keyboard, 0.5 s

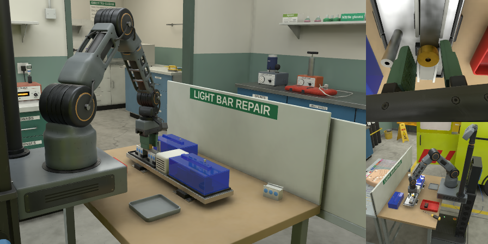R -127 418 1352, 0 100 0, -66 0 -76, 34. Base. Camera 513, 0 23 97, 100 -2 0

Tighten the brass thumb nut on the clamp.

> q61
